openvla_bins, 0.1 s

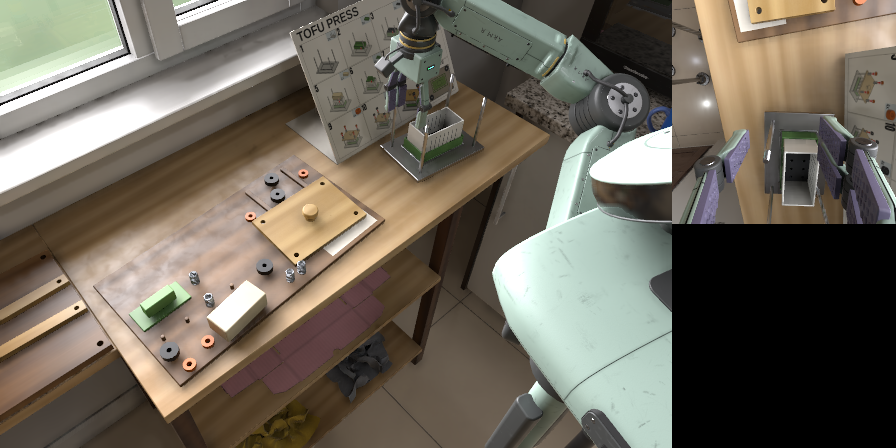R 142 -224 1081, 0 64 77, -58 -62 52, 63. Base. Camera 864, 1 -65 -76

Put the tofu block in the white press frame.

115 141 121 128 127 126 135 128 128 128
